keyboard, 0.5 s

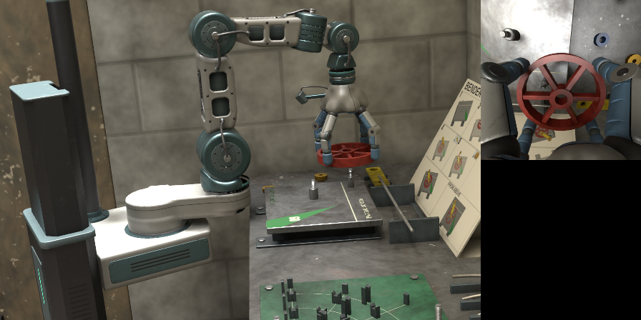R 211 440 1586, 1 100 1, 67 -1 74, 133, tips 0 -75 157, 76 0 158, 0 77 158, -76 0 158. Base. Camera 572, -2 27 96, 100 9 0

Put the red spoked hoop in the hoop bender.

> a79 f1 s81 q1 x15
